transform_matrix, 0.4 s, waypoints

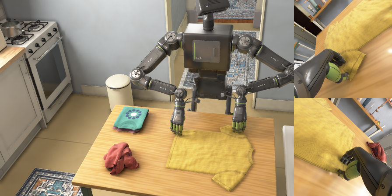R 435 -96 16, 0 0 -100, 100 1 0, 28, tips 15 25 125, 21 68 125, 4 67 125, -12 67 122, -28 69 109. L 351 211 16, -1 -1 -100, -100 0 1, 31, tips 15 -23 124, 21 -70 125, 4 -70 125, -12 -69 122, -27 -71 109. Base. Camera 1971 275 1352, -78 -28 -56, -28 95 -9
right matrix: -0.009 1.000 0.004 0.435 1.000 0.009 -0.002 -0.096 -0.002 0.004 -1.000 0.016; gripper: 0.028; thumb: 0.015 0.025 0.125; index: 0.021 0.068 0.125; middle: 0.004 0.067 0.125; ring: -0.012 0.067 0.122; little: -0.028 0.069 0.109
left matrix: 0.003 -1.000 -0.012 0.351 -1.000 -0.003 -0.012 0.211 0.012 0.012 -1.000 0.016; gripper: 0.031; thumb: 0.015 -0.023 0.124; index: 0.021 -0.070 0.125; middle: 0.004 -0.070 0.125; ring: -0.012 -0.069 0.122; little: -0.027 -0.071 0.109
base: 0.000 0.000 0.000

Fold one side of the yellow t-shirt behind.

right matrix: -0.008 1.000 0.000 0.440 1.000 0.008 -0.004 -0.096 -0.004 0.000 -1.000 0.012; gripper: 0.014; thumb: 0.015 0.032 0.125; index: 0.021 0.062 0.125; middle: 0.004 0.059 0.125; ring: -0.012 0.059 0.122; little: -0.028 0.061 0.109
left matrix: 0.003 -1.000 -0.017 0.356 -1.000 -0.003 -0.011 0.211 0.011 0.017 -1.000 0.014; gripper: 0.020; thumb: 0.015 -0.029 0.124; index: 0.021 -0.063 0.125; middle: 0.004 -0.063 0.125; ring: -0.012 -0.061 0.122; little: -0.028 -0.063 0.109
